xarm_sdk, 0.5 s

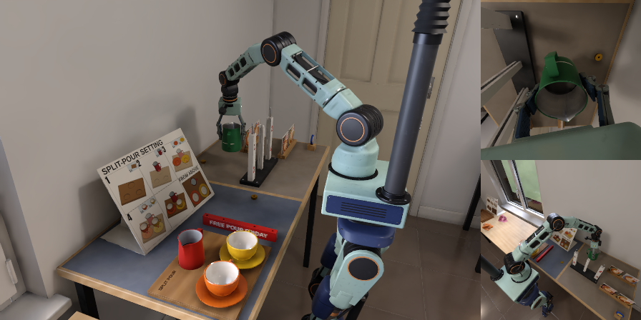R 568 -374 156, 3 -17 -98, 98 20 -1, 87. Base. Camera 52 1048 734, 29 -86 -42, -95 -32 1
arm.set_servo_cartesian([567.8, -374.0, 155.6, -179.5, 10.0, 101.8])
arm.set_gripper_position(537)
base.move(0.0, 0.0, 0.0)

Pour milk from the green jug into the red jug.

arm.set_servo_cartesian([564.0, -290.7, 219.0, -179.6, 9.9, 95.2])
arm.set_gripper_position(431)
base.move(-0.2, -0.2, 0.0)
